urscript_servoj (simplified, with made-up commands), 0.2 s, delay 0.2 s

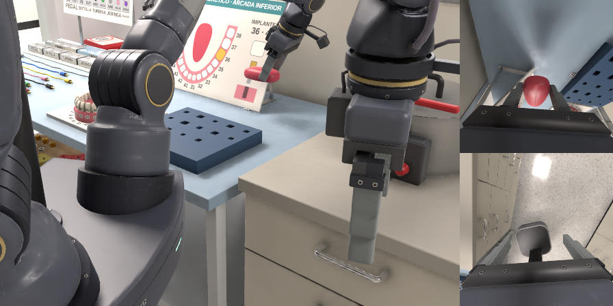R joints -27 20 -10 93 -16 73 30, 443 -138 253, 0 1 -100, -12 -99 -1, 110. L joints 70 36 14 60 -44 77 -65, 203 740 120, -40 13 -91, -29 -96 -1, 55. Torso joints 517. Base. Camera 416 -580 511, -21 88 -42, 97 23 -1
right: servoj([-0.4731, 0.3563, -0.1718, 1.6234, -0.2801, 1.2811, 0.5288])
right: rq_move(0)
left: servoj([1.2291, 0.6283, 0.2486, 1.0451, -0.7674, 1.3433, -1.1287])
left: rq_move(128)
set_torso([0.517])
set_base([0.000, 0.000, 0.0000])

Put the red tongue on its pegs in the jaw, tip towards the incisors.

right: servoj([-0.4729, 0.3565, -0.1718, 1.6225, -0.2800, 1.2815, 0.5285])
left: servoj([1.4415, 0.5575, 0.2100, 1.1304, -0.6304, 1.3591, -0.9739])
left: rq_move(151)
